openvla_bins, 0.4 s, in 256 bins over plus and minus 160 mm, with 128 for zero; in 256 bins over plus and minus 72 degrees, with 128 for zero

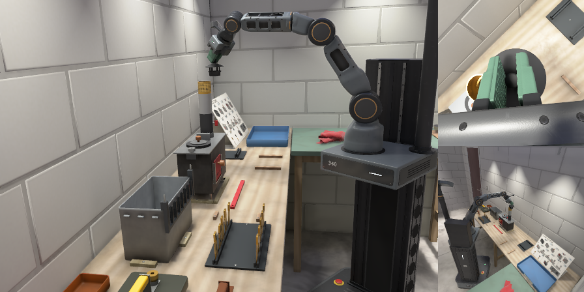R -24 -373 1616, -45 58 68, 72 -21 66, 16. Base. Camera 594, -4 -97 -26

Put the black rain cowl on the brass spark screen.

98 137 89 128 123 126 17 128 128 128
